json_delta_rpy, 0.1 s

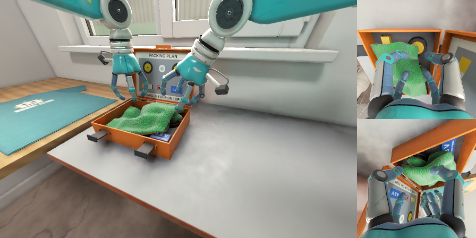R 506 1 120, 25 42 -87, -9 91 41, 74, tips 0 -44 123, 43 0 123, 0 44 123, -43 0 123. L 556 159 107, 1 0 -100, 91 42 1, 50, tips 0 32 123, 31 0 123, 0 -31 123, -31 0 123. Base. Head 0 33. Camera 167 0 262, 84 0 -55, 0 -100 0

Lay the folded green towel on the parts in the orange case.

{"right": {"position": {"x": 0.7, "y": 3.2, "z": 0.9}, "rotation": {"roll": 3.1, "pitch": 1.7, "yaw": -4.7}, "grip": 0.60}}
